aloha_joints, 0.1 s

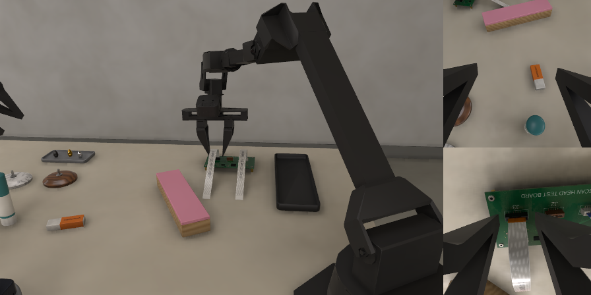R joints 29 45 58 4 86 -151, 509 -211 33, -15 -1 -99, -1 -100 1, 30. L joints 52 -13 128 52 26 109, 257 108 183, 16 -77 -62, -99 -15 -7, 66. Camera -271 -325 364, 92 12 -38, 12 -99 -2
[0.901, -0.230, 2.228, 0.901, 0.459, 1.900, 1.00, 0.499, 0.783, 1.004, 0.063, 1.495, -2.640, 0.45]

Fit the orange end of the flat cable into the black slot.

[0.901, -0.230, 2.228, 0.901, 0.459, 1.900, 1.00, 0.498, 0.783, 0.981, 0.063, 1.524, -2.640, 0.45]
